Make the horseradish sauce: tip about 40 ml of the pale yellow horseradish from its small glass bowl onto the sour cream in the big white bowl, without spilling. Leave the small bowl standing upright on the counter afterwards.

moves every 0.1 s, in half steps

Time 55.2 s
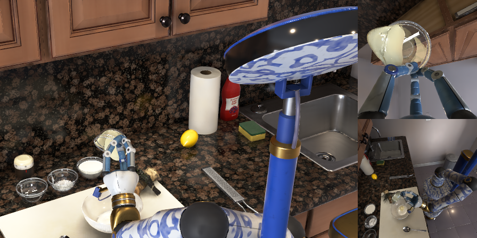C528 R466702587484439578480425437004t500492645i491508642m489498646e519688489

R492560514486500497500t496512493e486514503
R506362468534500507500t496512493e533470491
R510434485513500505500t496513493e519480496
R496634533466502493500t496513493e468528511
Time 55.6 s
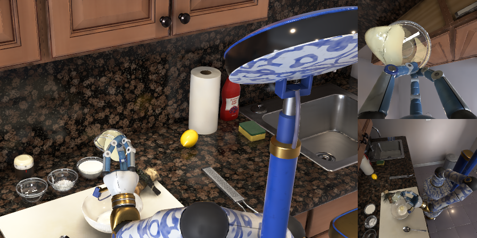C528 R467702587485439578480425437004t500492645i491508642m489498646e519688489

R490560515487500495500t496512493e484516502
R506360468536500507500t496513493e534468490
R510434485513500505500t496513493e519480496
R497634531464500493500t496513493e470526512
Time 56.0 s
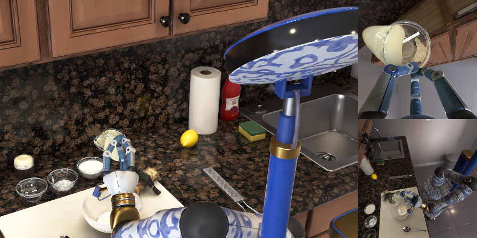C528 R466702587484439578480425438004t500492645i491508642m489498646e519688490

R492560514487500495500t496512493e486514503
R508360469536500507500t496513493e533470493
R510436485513500505500t496513492e518480498
R497634531466500493500t496513492e469526509
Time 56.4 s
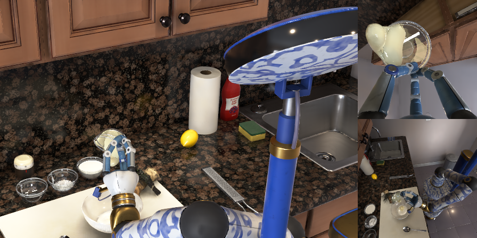C528 R467702587484440578480424438004t500492645i491508642m489498646e519688490

R491558513489500496500t496512493e484514502
R506360468536500507500t496512493e533470491
R510436485511500504500t496513493e519480496
R495648535461500491500t496513493e466530510
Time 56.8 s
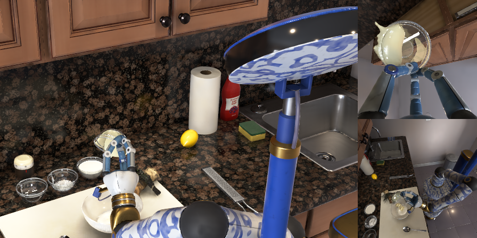C528 R466702587484440578480424438004t500492645i491508642m489498646e519688490

R488680543457500490500t496513493e454540514
R499580519478502496500t496513493e481516510
Rt496513492
R500498500t496513492
